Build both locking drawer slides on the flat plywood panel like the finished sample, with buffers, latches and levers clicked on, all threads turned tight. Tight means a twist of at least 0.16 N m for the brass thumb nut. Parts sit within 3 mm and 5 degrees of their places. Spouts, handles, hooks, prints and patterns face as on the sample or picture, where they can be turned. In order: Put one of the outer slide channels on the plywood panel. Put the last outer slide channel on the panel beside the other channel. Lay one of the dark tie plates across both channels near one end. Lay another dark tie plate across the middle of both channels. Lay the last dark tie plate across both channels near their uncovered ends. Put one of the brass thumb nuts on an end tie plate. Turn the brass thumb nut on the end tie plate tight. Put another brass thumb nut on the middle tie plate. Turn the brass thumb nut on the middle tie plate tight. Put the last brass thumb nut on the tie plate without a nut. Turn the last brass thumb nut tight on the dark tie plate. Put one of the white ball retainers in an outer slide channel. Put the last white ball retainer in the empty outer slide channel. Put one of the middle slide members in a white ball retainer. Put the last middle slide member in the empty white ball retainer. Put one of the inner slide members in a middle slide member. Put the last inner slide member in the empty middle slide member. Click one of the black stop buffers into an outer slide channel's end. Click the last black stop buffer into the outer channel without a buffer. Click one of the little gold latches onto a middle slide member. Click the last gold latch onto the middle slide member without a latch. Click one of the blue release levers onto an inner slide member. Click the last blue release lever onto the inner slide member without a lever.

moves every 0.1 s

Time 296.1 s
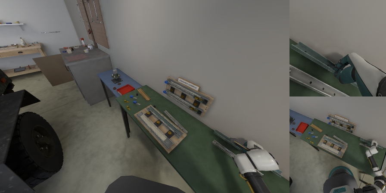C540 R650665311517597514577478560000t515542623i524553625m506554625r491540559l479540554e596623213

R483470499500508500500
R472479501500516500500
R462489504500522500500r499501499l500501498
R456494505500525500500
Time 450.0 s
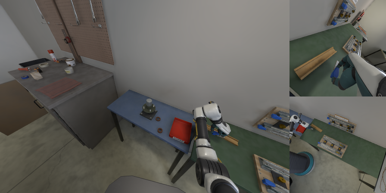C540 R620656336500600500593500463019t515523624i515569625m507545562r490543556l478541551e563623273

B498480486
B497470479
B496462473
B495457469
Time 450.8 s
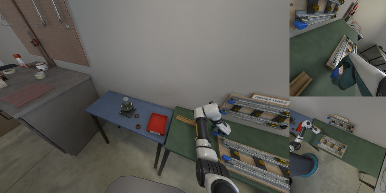C540 R619656336500600500593500463019t515523624i515569625m507545562r490543556l478541551e561623273

B498477483
B498487491
hold
hold
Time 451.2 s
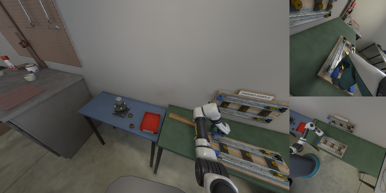C540 R618656336500600500593500463019t515523624i515569625m507545562r490543556l478541551e561623274

hold
hold
hold
hold
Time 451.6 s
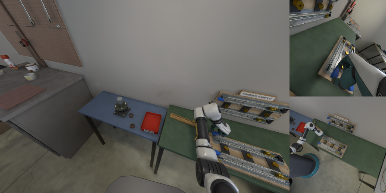C540 R620656336500600500593500463019t515523624i515569625m507545562r490543556l478541551e563623273

hold
hold
hold
hold
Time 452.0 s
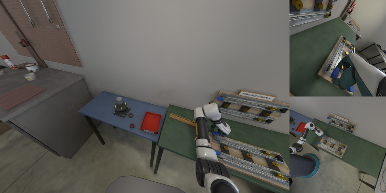C540 R619656336500600500593500463019t515523624i515569625m507545562r490543556l478541551e563623273

hold
R501502498
R502507498
R501511498
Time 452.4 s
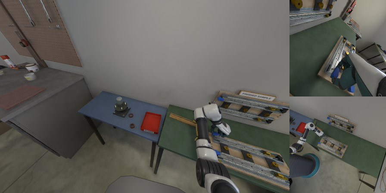C540 R620657336500600500593500463019t515523624i515569625m507545562r490543556l478541551e563623273

R499511499
R499508499
R499504499
R499501499
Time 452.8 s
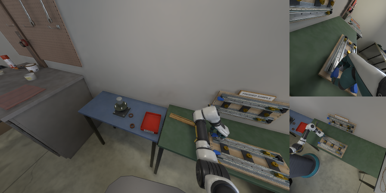C540 R620662335500600500593500463019t515523624i515569625m507545562r490543556l478541551e563624272

hold
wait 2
R499498500
R499499500
R499500500
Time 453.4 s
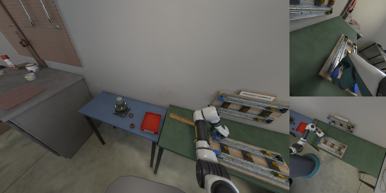C540 R620662336500600500593500463019t515523624i515569625m507545562r490543556l478541551e563624272

R499502499
R499504499
R499505499
R499503499
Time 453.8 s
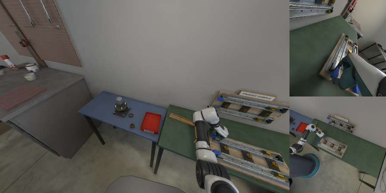C540 R620664336500600500593500463019t515523624i515569625m507545562r490543556l478541551e563624272

R499501499
hold
R499499499
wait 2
Rt502523494i503477493
